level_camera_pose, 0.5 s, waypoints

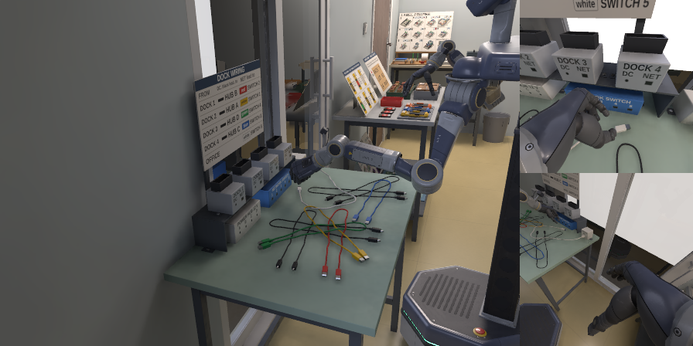R 706 442 1931, -7 93 -37, -98 -1 17, 96, tips 15 -12 123, 21 106 124, 4 106 125, -13 107 122, -28 104 102. L 119 641 1492, -4 82 57, 100 0 7, 15, tips 15 -25 125, 15 -67 125, 6 -44 74, -10 -41 66, -21 -39 59. Base. Camera 714, -2 38 92, 100 6 0
R677610733493593463402499517096t500500500i500500500m500500500r500500500l500500500 L530660623496582557600500507015t500500500i500500500m500500500r500500500l500500500 B500500500

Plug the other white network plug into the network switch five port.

R676610733 L529671627501582557600500498015
